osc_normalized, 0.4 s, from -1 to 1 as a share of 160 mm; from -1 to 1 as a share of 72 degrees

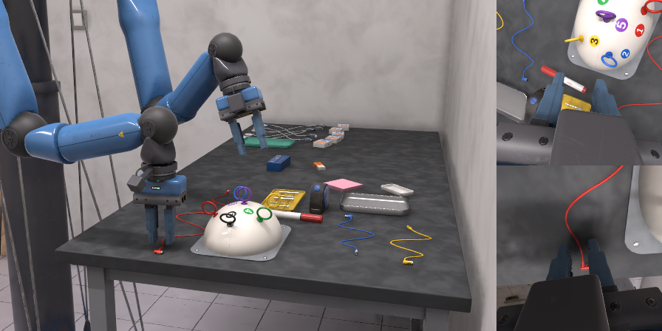R 488 -74 23, 0 0 -100, 86 51 0, 24. L 534 153 175, 40 -6 -91, -81 -48 -33, 38. Base. Camera 1337 -813 442, -63 74 -24, 76 65 0

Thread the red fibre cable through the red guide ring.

[0.001, 0.003, -0.045, 0.000, 0.000, 0.000, 0.49, 0.000, 0.000, 0.000, 0.000, 0.000, 0.000, 0.19, 0.000, 0.000, 0.000]
